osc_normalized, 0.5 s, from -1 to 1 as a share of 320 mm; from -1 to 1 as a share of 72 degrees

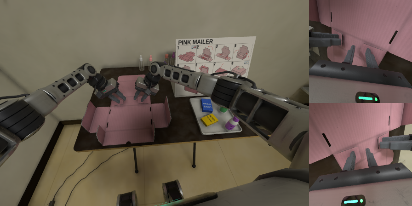R 560 -24 32, 6 49 -87, 10 86 50, 32. L 572 73 32, -6 -49 -87, 11 86 -50, 32. Base. Head -12 50. Camera 113 -16 513, 63 -13 -76, -21 -98 0

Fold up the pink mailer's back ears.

[-0.015, -0.129, 0.195, -0.151, 0.012, 0.006, 0.38, 0.011, 0.128, 0.194, 0.146, -0.017, -0.005, 0.36, 0.000, 0.000, 0.000, 0.000, 0.000]
